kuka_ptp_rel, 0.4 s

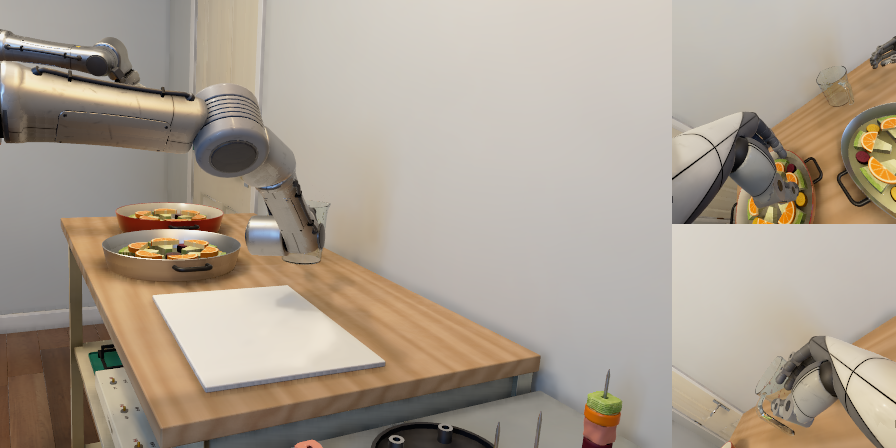R joints 89 22 -119 60 -69 -37 -87, 765 160 147, 8 100 -5, 100 -8 0, 21, tips 16 32 134, 25 70 135, 6 70 135, -12 70 131. L joints 55 109 -52 115 90 -52 31, 563 538 271, 0 0 -100, -100 0 0, 24, tips 14 -23 134, 16 -79 136, 7 -47 80, -11 -43 71. Torso joints 716. Base. Camera 187 -1065 385, 49 85 -19, 87 -49 7

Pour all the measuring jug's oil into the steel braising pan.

END
